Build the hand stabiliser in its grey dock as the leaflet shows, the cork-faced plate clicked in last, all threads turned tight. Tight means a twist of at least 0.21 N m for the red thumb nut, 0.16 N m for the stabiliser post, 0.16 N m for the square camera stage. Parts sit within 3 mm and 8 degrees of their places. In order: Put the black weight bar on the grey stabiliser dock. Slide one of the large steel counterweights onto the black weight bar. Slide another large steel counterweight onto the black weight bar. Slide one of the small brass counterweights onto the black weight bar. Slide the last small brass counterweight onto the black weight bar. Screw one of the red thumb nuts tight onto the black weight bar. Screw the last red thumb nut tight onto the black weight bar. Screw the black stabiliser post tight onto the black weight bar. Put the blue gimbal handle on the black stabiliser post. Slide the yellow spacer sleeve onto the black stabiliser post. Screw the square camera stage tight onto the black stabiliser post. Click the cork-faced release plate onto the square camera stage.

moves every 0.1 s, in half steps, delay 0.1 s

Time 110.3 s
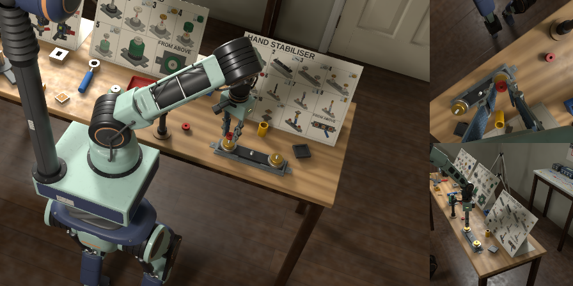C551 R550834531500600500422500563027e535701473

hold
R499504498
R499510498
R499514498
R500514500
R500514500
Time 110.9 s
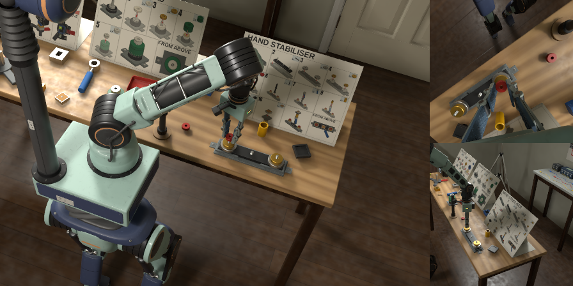C551 R550836531500600500422500563027e535702473

R500514500
hold
R500502500
hold
hold
R500502500500550500500
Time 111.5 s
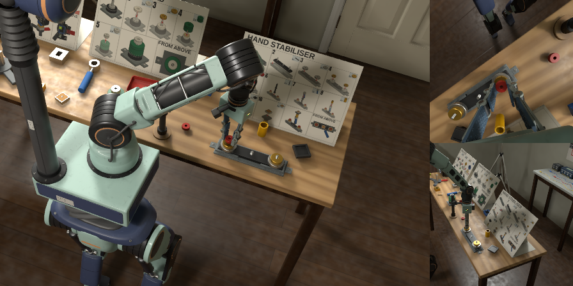C551 R550838531500600500423500563027e536703474

R500502500500600500500
R500502500500618500500
R500502500500620500500
R500502500500620500500
R500502500500620500500
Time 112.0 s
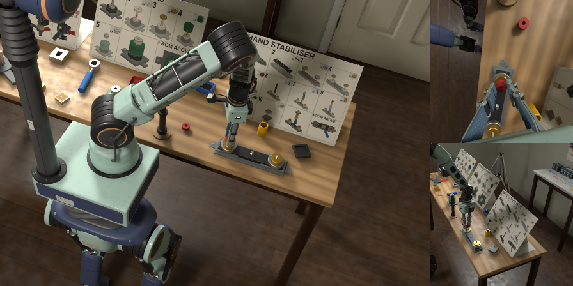C551 R550838531500600500503500600027e532698482

R500502500501620502500e481488533
R500502500501622502500
R500502500498620501500
R500502500498620501500
R500502500498618501500
